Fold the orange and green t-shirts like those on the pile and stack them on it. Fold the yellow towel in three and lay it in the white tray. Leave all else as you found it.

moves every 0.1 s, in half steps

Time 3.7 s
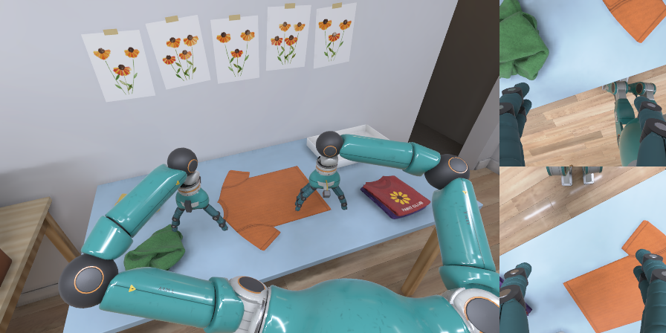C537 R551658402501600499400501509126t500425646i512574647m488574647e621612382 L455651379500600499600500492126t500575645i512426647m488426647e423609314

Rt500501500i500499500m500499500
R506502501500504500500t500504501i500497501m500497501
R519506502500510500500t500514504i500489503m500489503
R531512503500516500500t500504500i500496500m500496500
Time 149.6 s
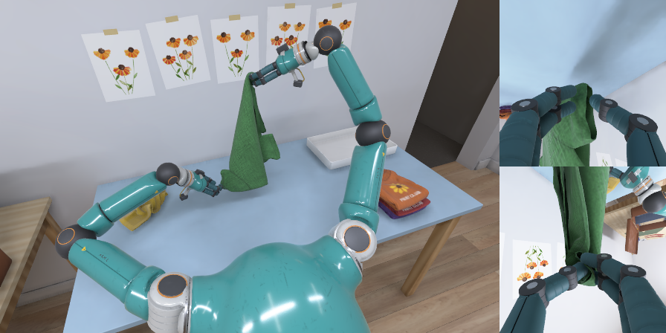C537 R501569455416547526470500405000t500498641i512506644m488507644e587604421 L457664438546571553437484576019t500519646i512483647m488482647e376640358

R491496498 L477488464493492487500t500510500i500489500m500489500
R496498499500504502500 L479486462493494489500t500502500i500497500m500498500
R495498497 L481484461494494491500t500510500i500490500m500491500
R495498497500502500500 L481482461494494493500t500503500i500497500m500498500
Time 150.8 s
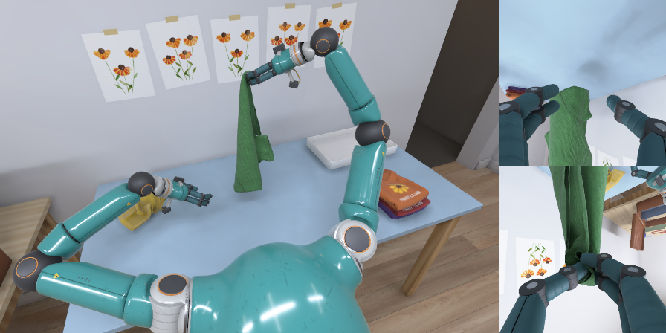C537 R499568455416545531466500406000t500498641i512505644m488507644e587604421 L448657421551568552429500570059t500539645i512462646m488462647e370634336

hold
hold
hold
hold
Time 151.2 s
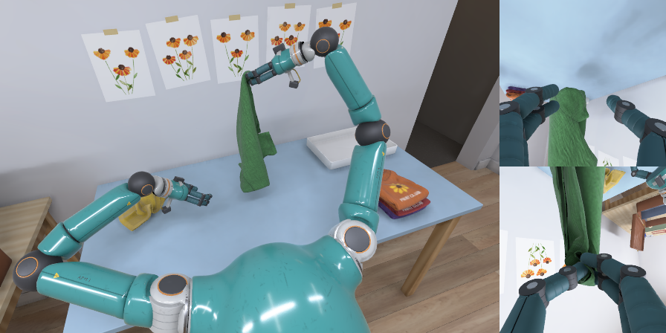C537 R499569455416545531466500406000t500498641i512505644m488507644e587604421 L448657421551568552429500570059t500539645i512462646m488462647e370634336

hold
hold
hold
hold
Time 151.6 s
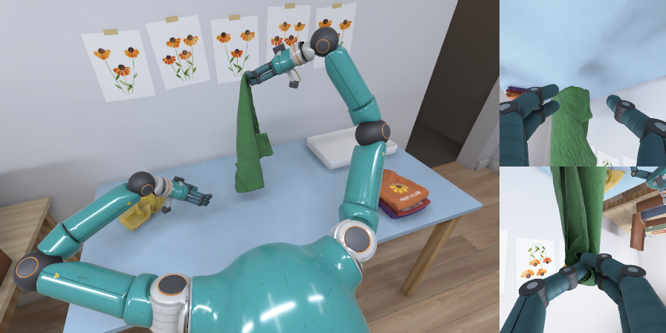C537 R499568455416545531466500406000t500498641i512505644m488507644e587604421 L448657421551568552429500570059t500539645i512462646m488462647e370634336

hold
hold
hold
hold
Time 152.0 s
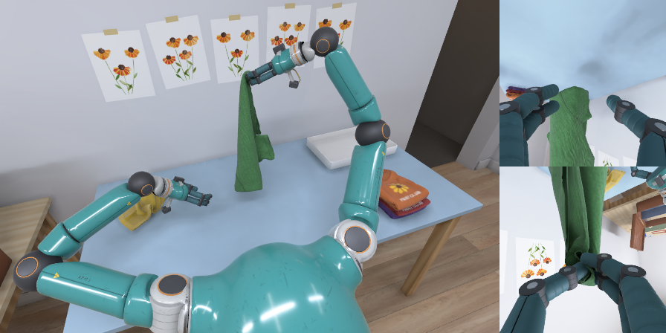C537 R499568455416545531466500406000t500498641i512505644m488507644e587604421 L448657421551568552429500570059t500539645i512462646m488462647e370634336

hold
hold
hold
hold
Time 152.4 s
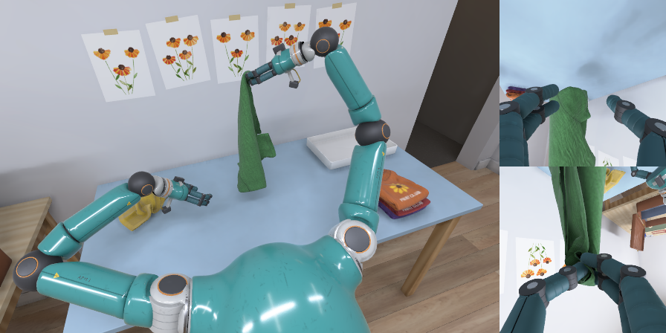C537 R499568455416545531466500406000t500498641i512505644m488507644e587604421 L448657421551568552429500570059t500539645i512462646m488462647e370634336

hold
hold
hold
hold
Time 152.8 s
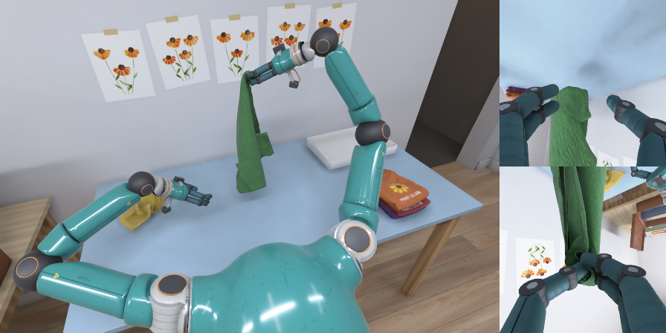C537 R499568455416545531466500406000t500498641i512505644m488507644e587604421 L448657421551568552429500570059t500539645i512462646m488462647e370634336

hold
hold
hold
hold
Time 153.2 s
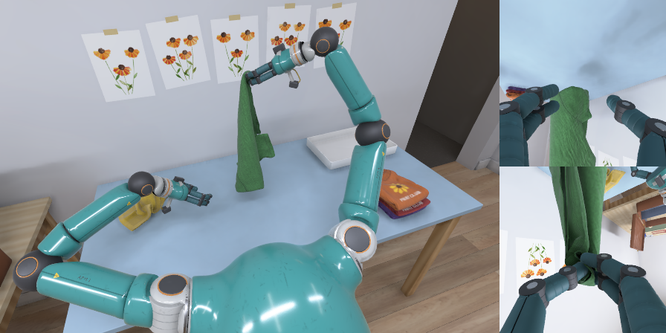C537 R499569455416545531466500406000t500498641i512505644m488507644e587604421 L448657421551568552429500570059t500539645i512462646m488462647e370634336

hold
hold
hold
hold
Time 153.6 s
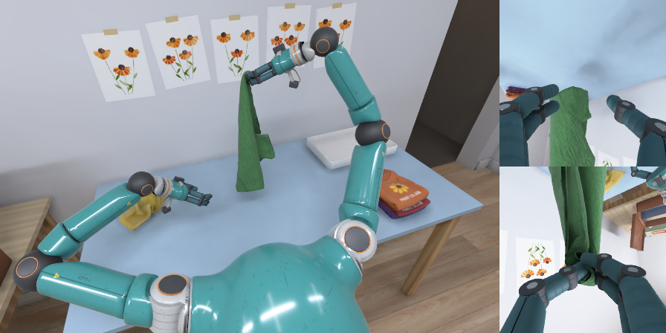C537 R499568455416545531466500406000t500498641i512505644m488507644e587604421 L448657421551568552429500570059t500539645i512462646m488462647e370634336

hold
hold
hold
hold
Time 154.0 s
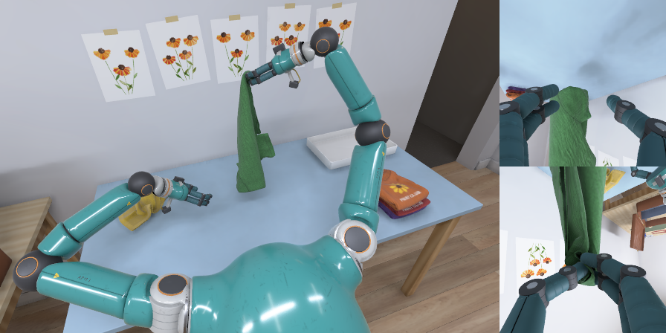C537 R499568455416545531466500406000t500498641i512505644m488507644e587604421 L448657421551568552429500570059t500539645i512462646m488462647e370634336

hold
hold
hold
hold
hold
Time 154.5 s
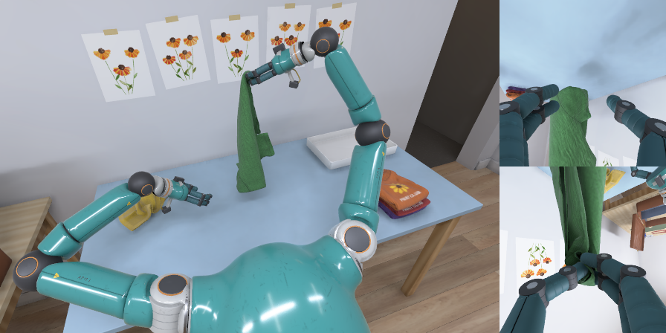C537 R499568455416545531466500406000t500498641i512505644m488507644e587604421 L448657421551568552429500570059t500539645i512462646m488462647e370634336

hold
hold
hold
hold
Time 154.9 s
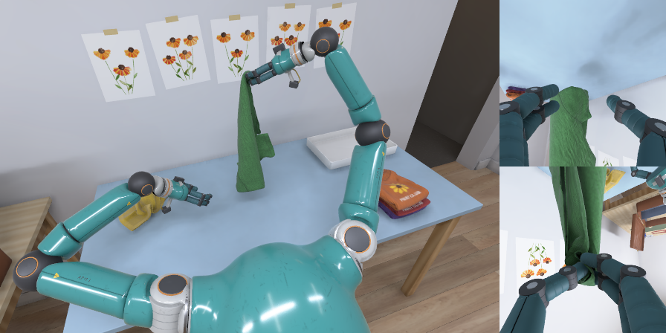C537 R499568455416545531466500406000t500498641i512505644m488507644e587604421 L448657421551568552429500570059t500539645i512462646m488462647e370634336

hold
hold
hold
hold
R502500502500506500500 L504498501
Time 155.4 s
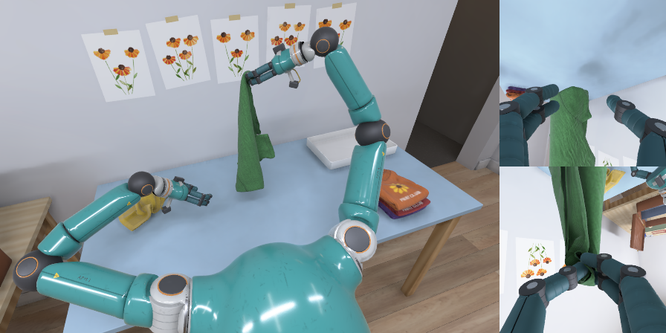C537 R499568455416545531466500406000t500498641i512505644m488507644e587604421 L448657421551568552429500570059t500539645i512462646m488462647e370634336

R505500505500512500500 L507496503
R508500506500516500500 L511494504
R508500506498518500500 L513492505500500498500
R510500506498520500500 L516492507
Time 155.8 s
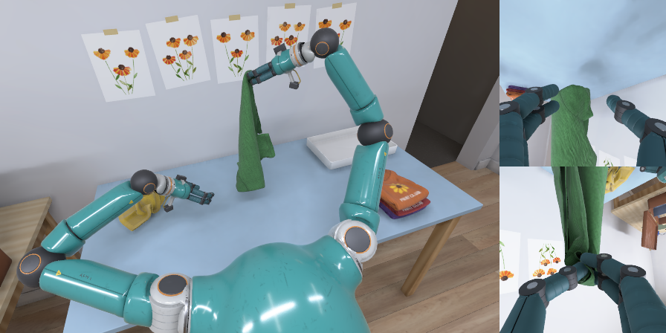C537 R500569456420545540455500410000t500498641i512505644m488507644e588603420 L451656421551568552429500570059t500539645i512462646m488462647e371634339

R510500508500522498500i500481489 L516490507502500500500
R510500508500522498500m500479489 L514490507502500500500
R508500508498522500500 L513492505
R508500508498522500500e498496498 L515492505
